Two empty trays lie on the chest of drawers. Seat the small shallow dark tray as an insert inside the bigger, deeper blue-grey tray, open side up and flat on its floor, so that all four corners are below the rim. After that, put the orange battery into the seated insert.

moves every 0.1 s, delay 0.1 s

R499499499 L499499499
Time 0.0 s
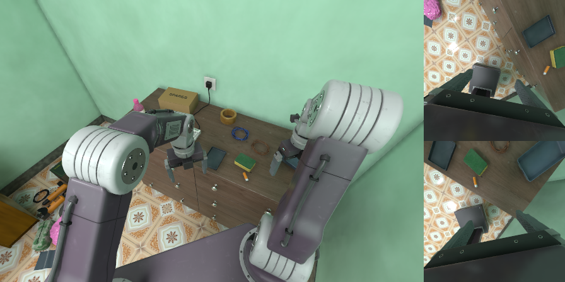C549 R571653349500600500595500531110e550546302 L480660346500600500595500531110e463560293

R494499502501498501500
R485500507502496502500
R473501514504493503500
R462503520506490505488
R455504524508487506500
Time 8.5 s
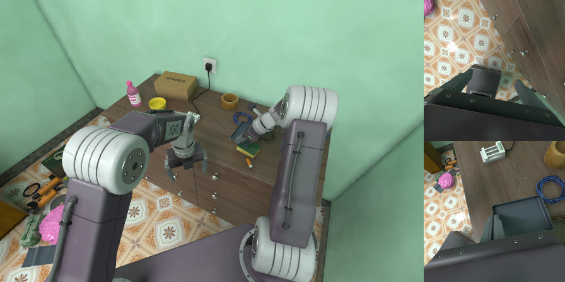C549 R533663392457586529555499584002e550563325 L480661345500600500595500531110e463560293

R556499503501506498500
R556499503501505498500
R556499503501505499500
R556500503501506499500
R555501503501506499500
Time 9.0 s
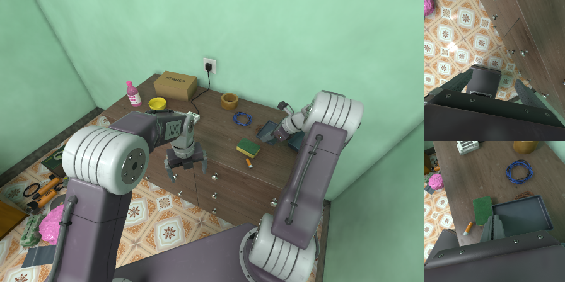C549 R562663395461586533562498578002e564568325 L480661346500600500595500531110e463560293

R555502503501506499500
R556503504501506499500
R555504504501506499500
R551505503501505499500
R545505503501505498500
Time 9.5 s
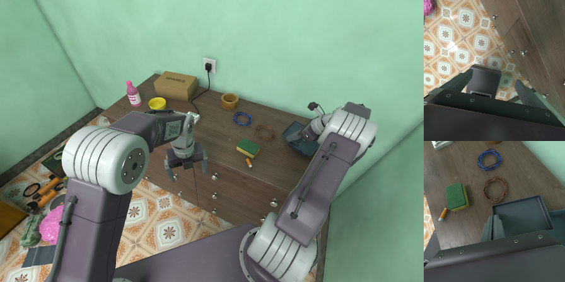C549 R591665397465586538570497571002e578581325 L480661346500600500595500531110e463560293

R533503502
R521501501501502499500
R510500500
hold
hold
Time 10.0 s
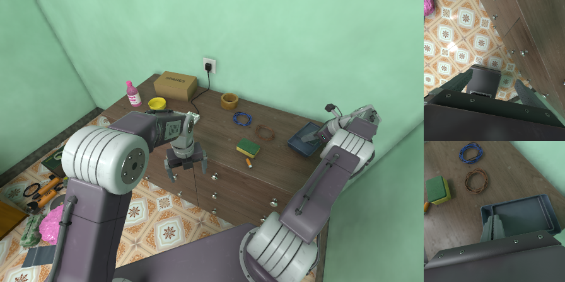C549 R607667398468586540573496568002e585596325 L480661345500600500595500531110e463560293

hold
hold
R497508499499501501500
R496518498499502502500
R497524498
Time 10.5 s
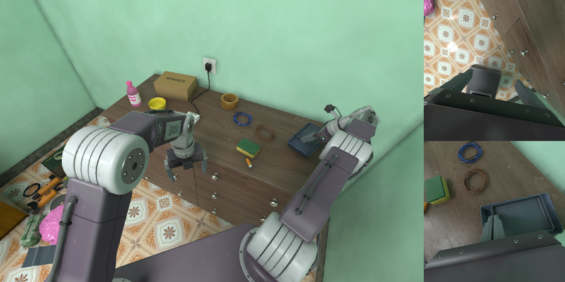C549 R607669398467586539574497567002e586597325 L480661346500600500595500531110e463560293

R498523499
R499518499
R499512498
R500505498
hold
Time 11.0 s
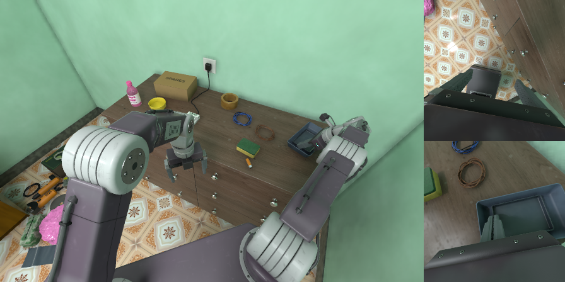C549 R606679398467586540574498567002e586603326 L480661345500600500595500531110e463560293

R499499499
hold
hold
R499499499500500500515
hold
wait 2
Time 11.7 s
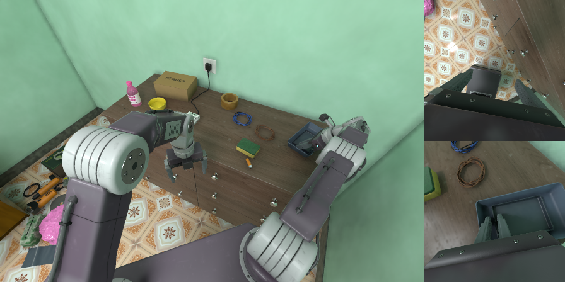C549 R606679398467586539575498567017e586604326 L480661346500600500595500531110e463560293

R499493499
R499484499
R494474497500501500500
R485468493500503501500
R473469490500505501500
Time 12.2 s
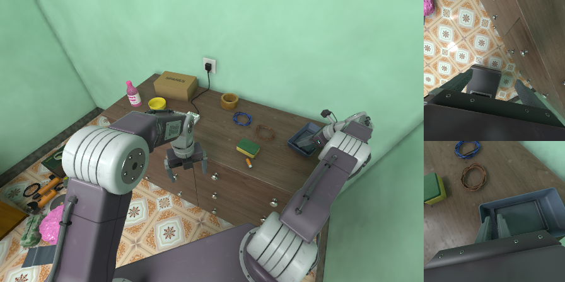C549 R605672397468586540575498566017e585598325 L480661345500600500595500531110e463560293

R462478486499507501500
R455488483498509502503
R451494481498510503500
R450496481499510503504
R450498481499510502500
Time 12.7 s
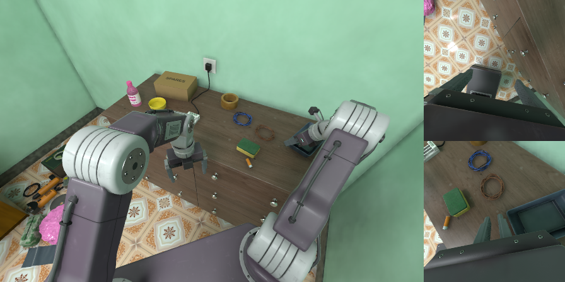C549 R584664390472585544585500553022e574570320 L480661346500600500595500531110e463560293

R450500481498510502503
R450500481498509503500
R450502481499509503500
R450505481499510503500
R454508482499510502500
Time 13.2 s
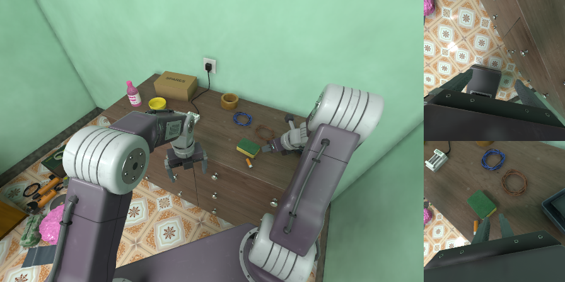C549 R559665381478585547593504537025e559556315 L480661346500600500595500531110e463560293

R459512484499508502500
R470515488499506502500
R484517493
R494513497500501501500
R499506498
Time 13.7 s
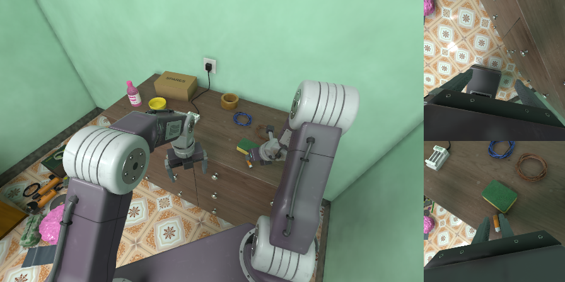C549 R544672376481586548596507526025e550555317 L480661346500600500595500531110e464560293

hold
hold
hold
R498504499500502500500
R499509498500504500500
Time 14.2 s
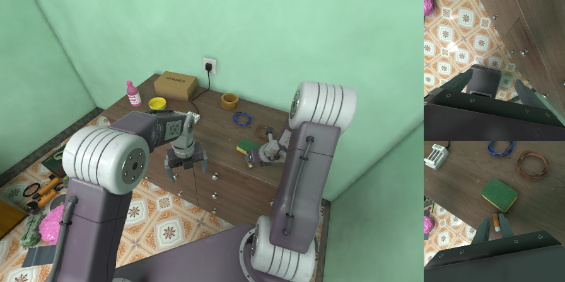C549 R544673376481585548596507526025e550556318 L480661346500600500595500531110e463560293

R499513498500504500500
R500513498
R500511498
R500507499
R500503499
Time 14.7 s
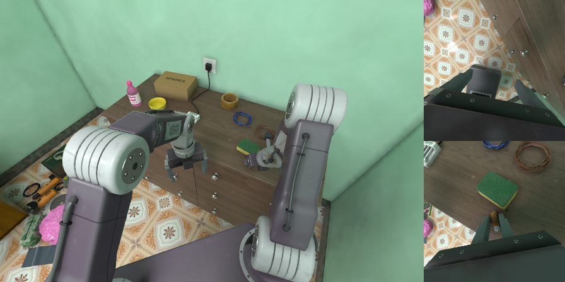C549 R544680375483586549597507522025e550560323 L480661346500600500595500531110e463560293

R499501499
hold
R499499499500500500484
hold
hold
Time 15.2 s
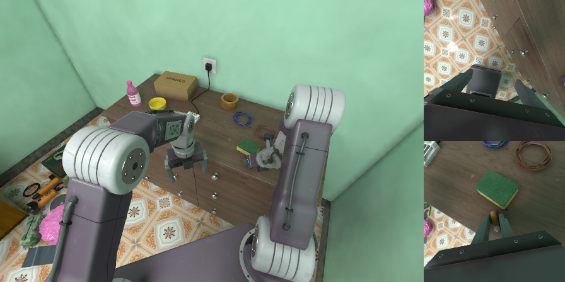C549 R544681375483586549597507521025e550561324 L480661346500600500595500531110e463560293

hold
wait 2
R500497499
R500491499
R499483499
R499475499
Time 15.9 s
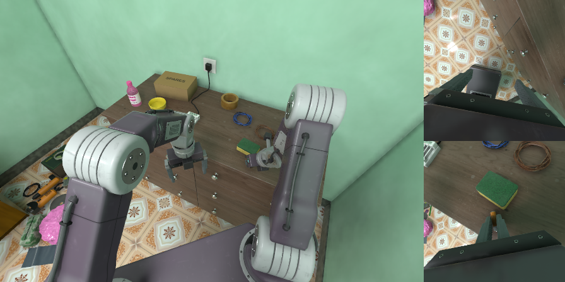C549 R544679375483586549597507521013e550560323 L480661346500600500595500531110e463560293

R499471499
R499475499
R499482499
R500490499
hold
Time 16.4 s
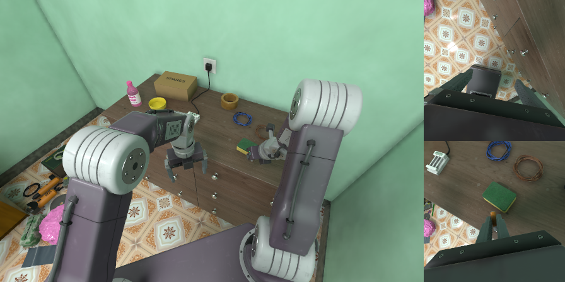C549 R544667375483585549597507521013e548552314 L480661346500600500595500531110e464560293

hold
hold
R508497503500502500500
R518496507500504500500
R531495513500507500500
